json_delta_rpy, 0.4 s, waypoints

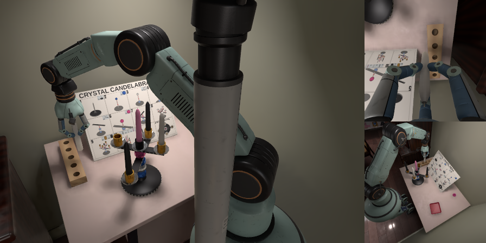R 576 182 190, 1 -1 -100, 73 69 0, 11, tips 0 -14 145, 11 7 145, -11 7 145. Base. Camera -165 403 769, 54 -59 -59, -70 -71 7

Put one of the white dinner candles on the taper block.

{"arm": {"position": {"x": 46.3, "y": 26.7, "z": -50.0}, "rotation": {"roll": 0.3, "pitch": -0.8, "yaw": -6.5}, "grip": 0.14, "thumb": {"thumb_x": 0.0, "thumb_y": 24.8, "thumb_z": -16.2}, "index": {"index_x": -30.3, "index_y": -18.0, "index_z": -26.3}, "middle": {"middle_x": 30.3, "middle_y": -18.1, "middle_z": -26.3}}}
